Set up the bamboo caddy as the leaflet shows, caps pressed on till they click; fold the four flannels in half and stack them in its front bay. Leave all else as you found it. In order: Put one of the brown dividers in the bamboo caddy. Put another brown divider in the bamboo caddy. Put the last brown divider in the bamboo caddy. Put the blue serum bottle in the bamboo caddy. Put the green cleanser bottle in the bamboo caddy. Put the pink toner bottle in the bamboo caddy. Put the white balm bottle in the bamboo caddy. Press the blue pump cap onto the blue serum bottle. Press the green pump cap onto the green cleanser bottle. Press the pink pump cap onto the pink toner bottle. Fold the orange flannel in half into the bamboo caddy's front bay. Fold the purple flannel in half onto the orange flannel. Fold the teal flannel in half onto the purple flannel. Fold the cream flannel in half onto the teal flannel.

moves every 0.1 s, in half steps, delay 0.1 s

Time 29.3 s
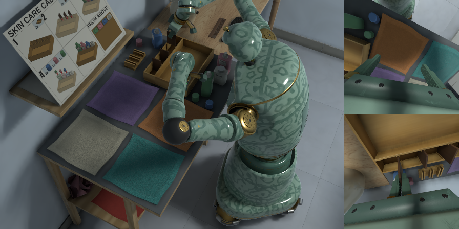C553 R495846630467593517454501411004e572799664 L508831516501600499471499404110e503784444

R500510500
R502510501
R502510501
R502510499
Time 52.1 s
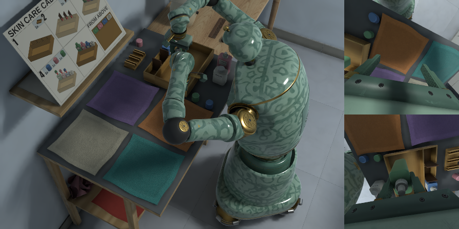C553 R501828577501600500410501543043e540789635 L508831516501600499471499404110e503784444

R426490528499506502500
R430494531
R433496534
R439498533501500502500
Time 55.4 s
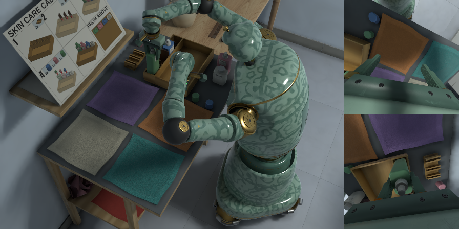C553 R476840588500600500411500546043e534797630 L508831516501600499471499404110e503784444

R500510500
R502508501
R502508501
R502508499
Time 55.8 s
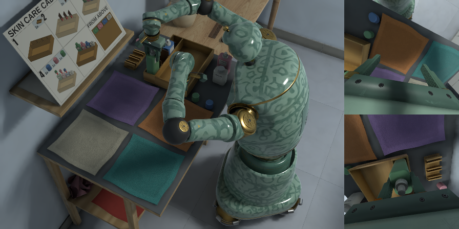C553 R476843588500600500411500546043e534798630 L508831516501600499471499404110e503784444

R502510499
R502508501
R502508501
R501508498
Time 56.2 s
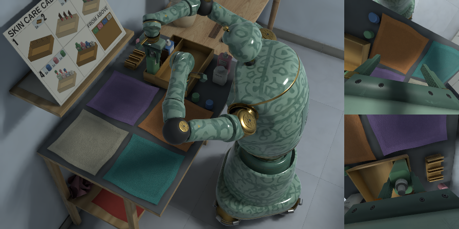C553 R476845588500600500411500546043e534800631 L508831516501600499471499404110e503784444

R501510498
R502508501
R502508501
R502508499
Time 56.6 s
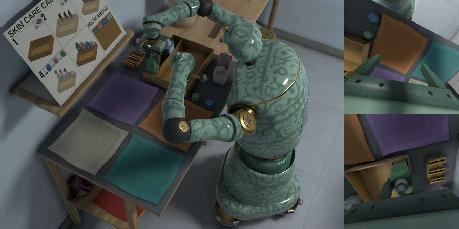C553 R476848588500600500411500546043e534802631 L508831516501600499471499404110e503784444

R502510499
R502508501
R500508500
R501508498
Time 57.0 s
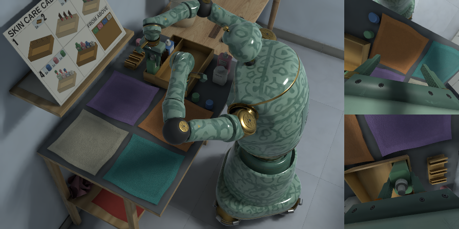C553 R476850588500600500411500546043e533803632 L508831516501600499471499404110e503784444

R502496501
hold
hold
R502498499
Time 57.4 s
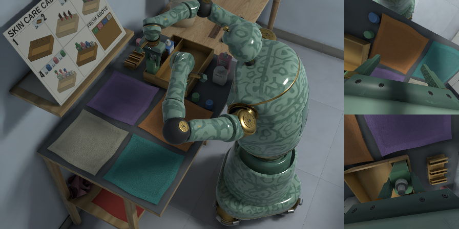C553 R476851588500600500411500546043e533803632 L508831516501600499471499404110e503784444

hold
hold
R501498498500500500515
hold
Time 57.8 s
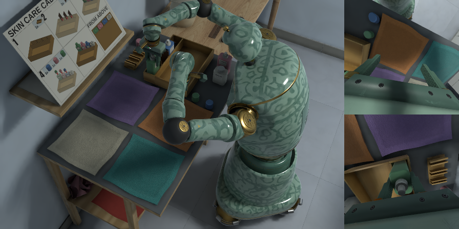C553 R476851588500600500411500546048e533803632 L508831516501600499471499404110e503784444

hold
hold
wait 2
R502480501
R502458501
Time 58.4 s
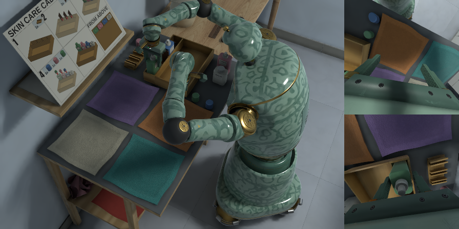C553 R476849588500600500411500546058e533802631 L508831516501600499471499404110e503784444

R502438501
R502428501500498500500
R508428502500494500500
R515436504500492500500
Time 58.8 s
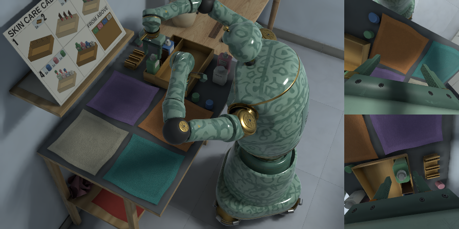C553 R476835588500600500410500544058e535793629 L508831515501600499471499404110e503784444

R528460510500482500500
R541486515500474500500
R551500518500470500500
R553502518500468500500
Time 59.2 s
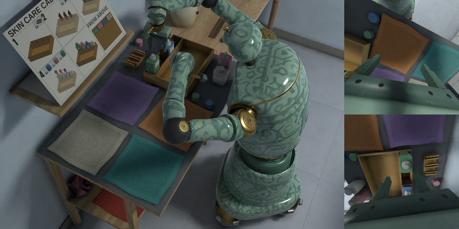C553 R484830591500600500404500529058e540790635 L508831516501600499471499404110e503784444

R555504519501466498500
R553506518501466498500
R553506518501468498500
R553504518500468500500
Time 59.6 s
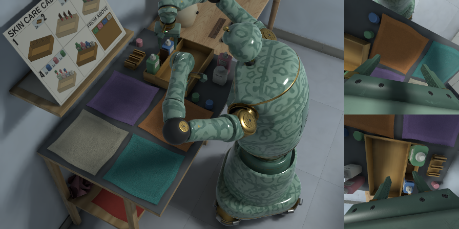C553 R494831595500600500400500507058e546790642 L508831516501600499471499404110e503784444

R553504518500468500500
R553504518501468498500
R552504516501468498500
R554504516499466498500
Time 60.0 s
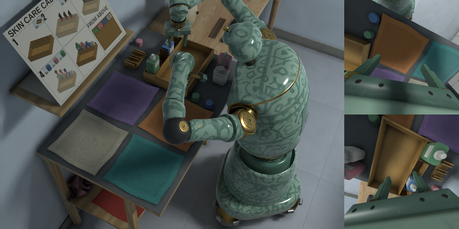C553 R505833599500600500402500482058e554791650 L508831516501600499471499404110e503784444

R553504518498466499500
R553504518500468500500
R553504518501468498500
R553504518501468498500
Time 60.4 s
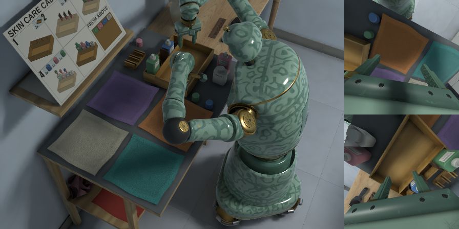C553 R516834603499600500409499458058e562792656 L508831516501600499471499404110e503784444

R553504518500468500500
R551504518500468500500
R551504518501468498500
R553504518501468498500
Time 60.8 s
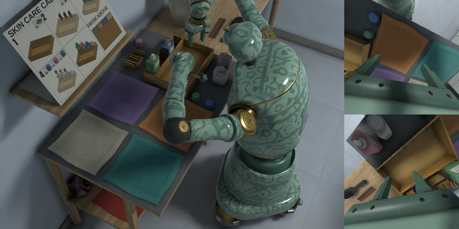C553 R527835607500600500422500438058e572794662 L508831516501600499471499404110e503784444

R553504518500466500500
R551504518500468500500
R546504514500472500500
R540502513501476498500
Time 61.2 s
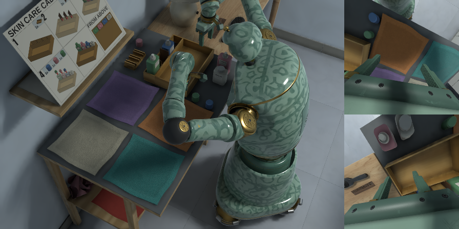C553 R538836612500600500439500421058e582796666 L508831516501600499471499404110e503784444

R532502511501480498500
R525502509500486500500
R514500504500492500500
hold
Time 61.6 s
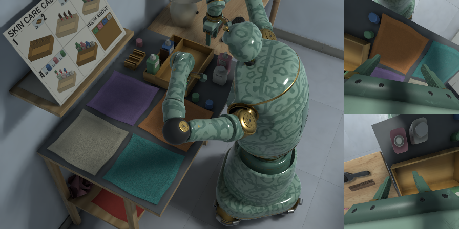C553 R544837614500600500451500413058e590799668 L508831516501600499471499404110e503784444

hold
hold
B499500500
B491504500
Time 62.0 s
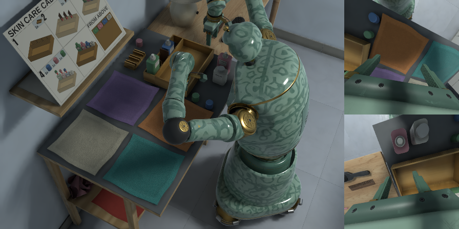C553 R544837614500600500451500413058e589799668 L508831516501600499471499404110e503784444

B477510500
B465516499
B460519498
B463517499
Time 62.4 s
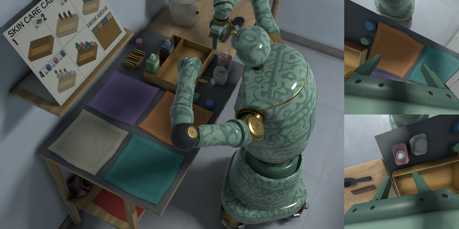C553 R554836606500600500451500413058e596799662 L517831508501600499471499404110e510784438

B474511500
B489504500
hold
R497502503
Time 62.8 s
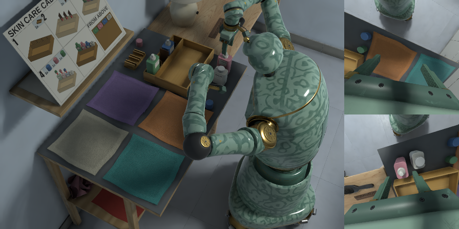C553 R561837600500600500451500413058e606799654 L525831502500600499471499404110e519784430

hold
hold
hold
hold
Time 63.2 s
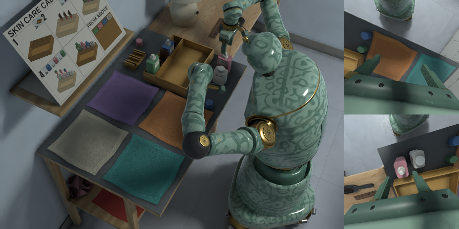C553 R561837600500600500451500413058e606799654 L525831502500600499471499404110e519784430

hold
R502502499
R502522499
R503542497
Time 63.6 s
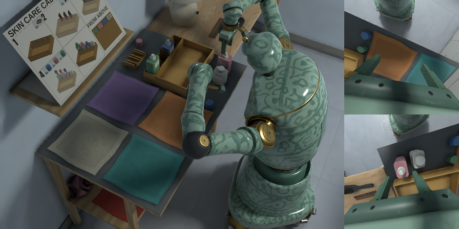C553 R561837600500600500451500413058e606799654 L525831502501600499471499404110e519784430

R503552497
R502548499
R502530499
hold
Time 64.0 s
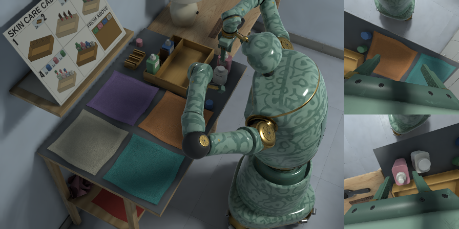C553 R561848600500600500451500413058e606803655 L525831502501600499471499404110e519784430

hold
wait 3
R499498502
hold
hold
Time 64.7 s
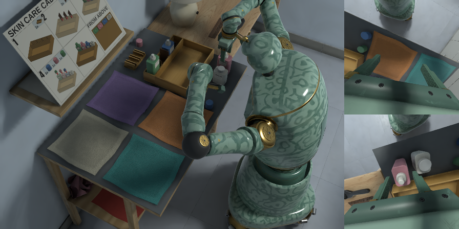C553 R561848600500600500451500413058e606804655 L525831502501600499471499404110e519784430

hold
R500516500
R499530502
R499536502
R499532502
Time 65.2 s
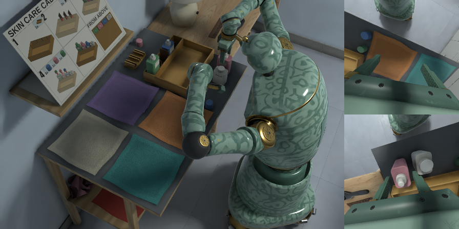C553 R561851600500600500451500413058e606805656 L525831502501600499471499404110e519784430

R502520501
hold
hold
hold
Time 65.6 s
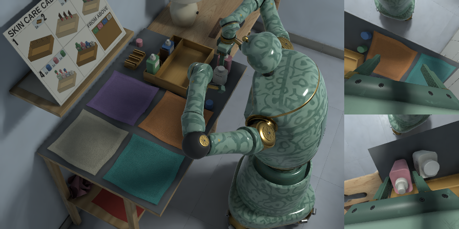C553 R561856600500600500451500413058e606807656 L525831502501600499471499404110e519784430

R500498500500500500493
hold
R501500498500500500493
R502500499
R502500501500500500493
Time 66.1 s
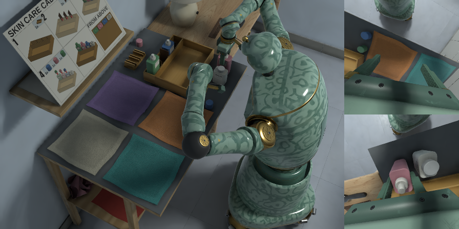C553 R560856600500600500451500413045e606807656 L525831502501600499471499404110e519784430

hold
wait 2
R500498500500500500493
R500498500500500500504
hold
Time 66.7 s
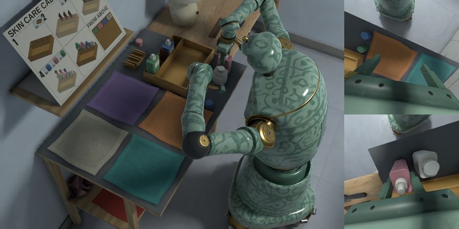C553 R560856600500600500451500413043e606807656 L525831502501600499471499404110e519784430

hold
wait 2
R500482500
R499462502
R498446501
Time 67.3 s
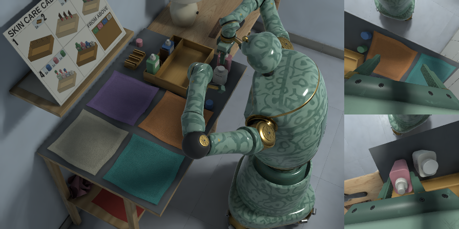C553 R560854600500600500451500413043e606807656 L525831502501600499471499404110e519784430

R496434501
R495424503
R493422502
R489436501500506500500e494464490
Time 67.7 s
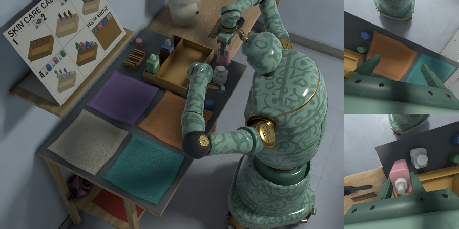C553 R559837601500600500450500413043e605800654 L525831502501600499471499404110e519784430

R481452501502514501500
R473474499502522501500
R466490497500526500500
R464498496500528500500
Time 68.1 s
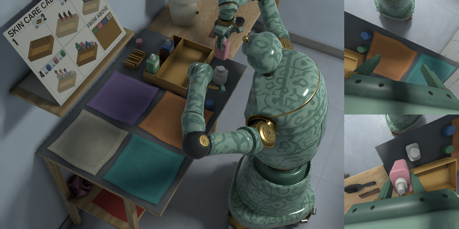C553 R555831601500600500441500420043e603795652 L525831502501600499471499404110e519784430

R464498496499528502500
R464498495499528502500
R464496495500528500500
R464496496500530500500
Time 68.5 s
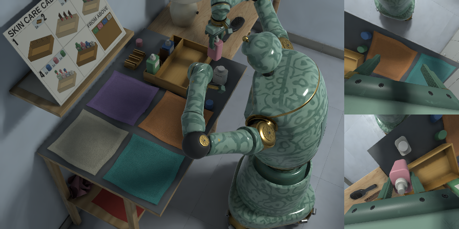C553 R547831600500600500425500434043e596794651 L525831502500600499471499404110e519784430

R464496496502530501500
R464498496502528501500
R466498495499528502500
R464496495499530502500
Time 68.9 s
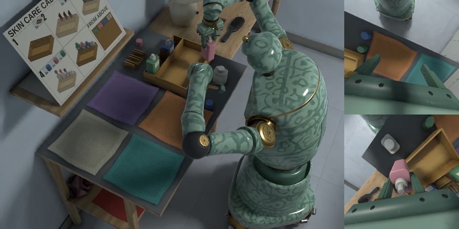C553 R538831599501600500412501452043e590793648 L525831502500600499471499404110e519784430

R464496496500528500500
R464498496500528500500
R466498497499528502500
R466496495499530502500
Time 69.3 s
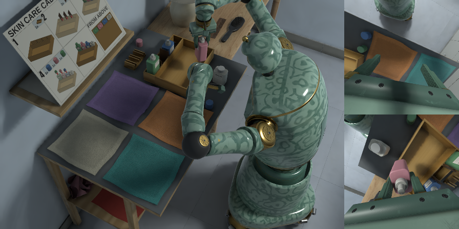C553 R530831598500600500404500472043e584792645 L525831502501600499471499404110e519784430

R464496495500530500500
R464496495500528500500
R464496496502528501500
R464496496502528501500
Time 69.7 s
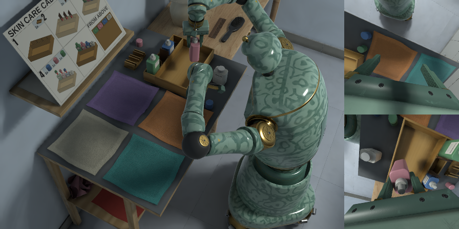C553 R522830597500600500400500494043e578792642 L525831502501600499471499404110e519784430

R464496496500528500500
R464496496499530502500
R464498496499530502500
R464496495499528502500
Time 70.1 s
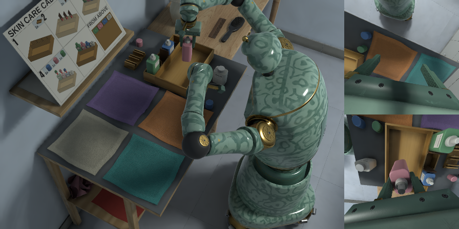C553 R513830596500600500402500519043e571792637 L525831502501600499471499404110e519784430

R466496495502528501500
R466496497502528501500
R463496498499528502500
R455496505499522502500
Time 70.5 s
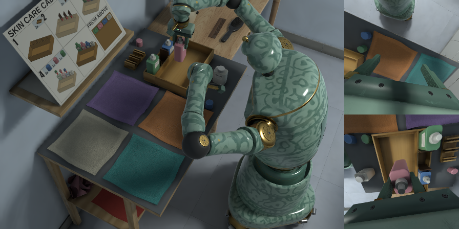C553 R506830595500600500407500536043e567791633 L525831502501600499471499404110e519784430

R448496515500516500500
R439496525
R435496534501502502500
R439500533
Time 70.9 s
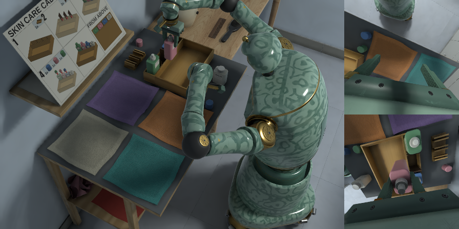C553 R492830600501600500411501546043e559791624 L525831502501600499471499404110e519784430

R449502528
R466506518
R482510512
hold
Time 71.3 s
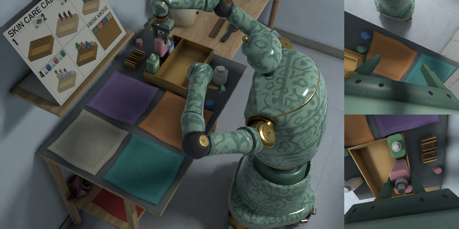C553 R484832604500600500411500546043e554792618 L525831502501600499471499404110e519784430

R499500502
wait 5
R502496499
hold
hold
R502498499
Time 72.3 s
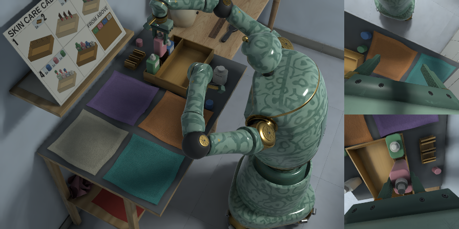C553 R484832604500600500411500546043e554792618 L525831502501600499471499404110e519784430

hold
R502500499
R502502499
R502506499
R502508499
R502508499
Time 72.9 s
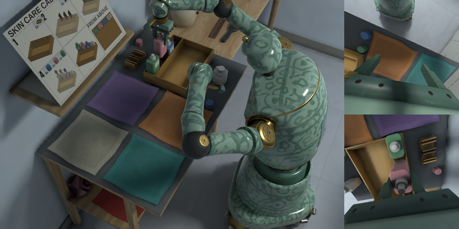C553 R484833604500600500411500546043e554793619 L525831502501600499471499404110e519784430

R502508499
R502510501
R502510501
R502508501
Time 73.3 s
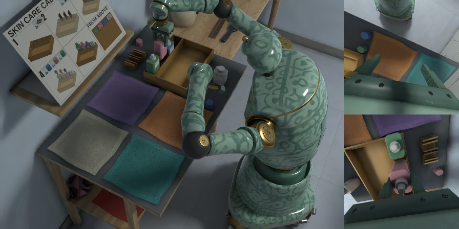C553 R484836604500600500411500546043e554794620 L525831502501600499471499404110e519784430

R502508499
R501508498
R500508500
R502508501
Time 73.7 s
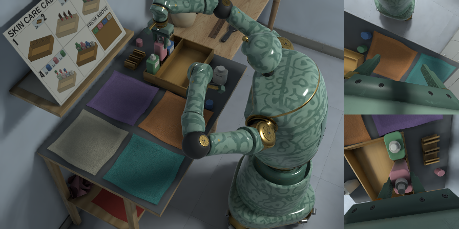C553 R484838604500600500411500546043e554796621 L525831502501600499471499404110e519784430

R502510501
R502510499
R502508499
R502508499
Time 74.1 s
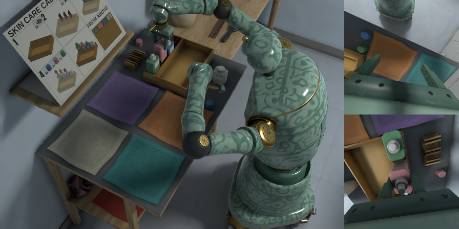C553 R484841604500600500411500546043e554797622 L525831502501600499471499404110e519784430

R500508500
R500508500
R502508499
R502508499
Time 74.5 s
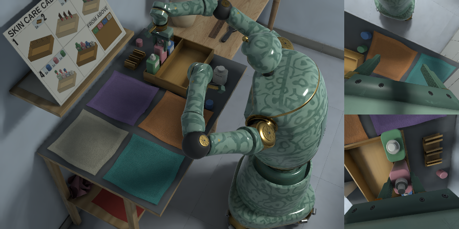C553 R484843604500600500411500546043e554798622 L525831502501600499471499404110e519784430

R502508501
R502510501
R502510499
R501508498
